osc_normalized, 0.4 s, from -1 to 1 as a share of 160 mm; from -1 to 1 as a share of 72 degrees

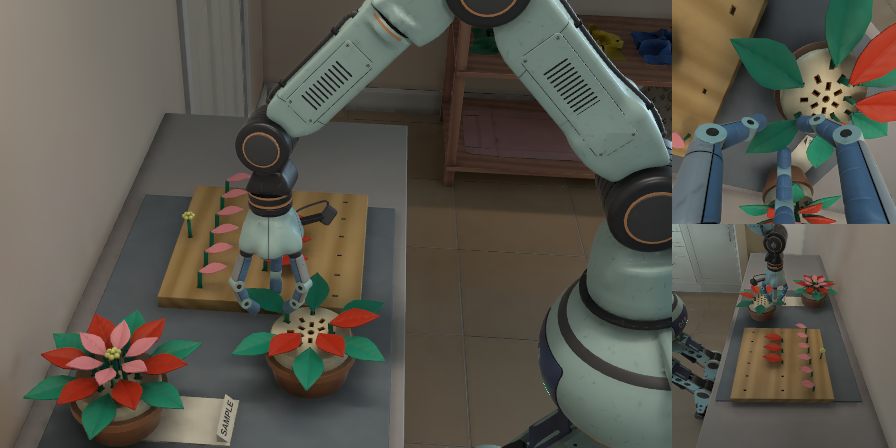R 462 29 119, -2 11 -99, -4 99 11, 41, tips 0 -31 147, 22 12 147, -26 15 147. Base. Camera 318 1021 976, 5 -81 -59, -100 -7 2

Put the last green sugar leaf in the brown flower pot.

[-0.002, 0.002, -0.007, 0.000, 0.000, 0.000, 0.62, 0.000, 0.008, -0.008, 0.000, 0.000, 0.000, 0.007, -0.007, 0.000, 0.000, 0.000, 0.000]
